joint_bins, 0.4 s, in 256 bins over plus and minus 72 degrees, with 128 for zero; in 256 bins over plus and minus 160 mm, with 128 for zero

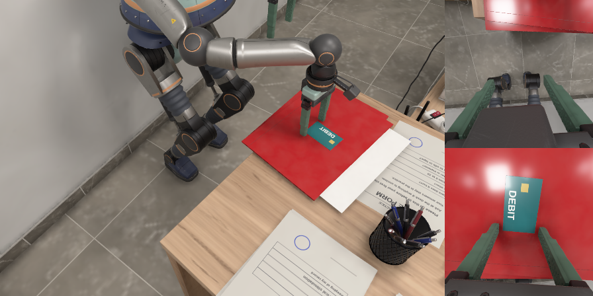R joints 64 13 -52 54 -132 94 41, 588 -161 797, 8 -1 -100, -20 -98 -1, 64. L joints 108 0 -97 80 -71 87 -101, 407 -61 970, 0 0 -100, 0 -100 0, 80. Torso joints 292. Camera 771 -778 1499, -37 47 -80, 80 60 -3

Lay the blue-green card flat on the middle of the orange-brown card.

129 129 130 132 128 133 129 229 128 128 128 128 128 128 128 255 129
